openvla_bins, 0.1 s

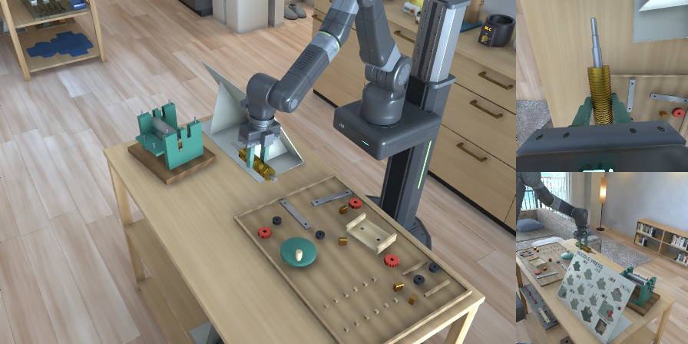R -4 -29 1427, -9 82 56, 80 -27 53, 36. Base. Camera 1073, 0 -78 -63

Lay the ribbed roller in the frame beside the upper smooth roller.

112 115 138 126 125 130 50 128 128 128
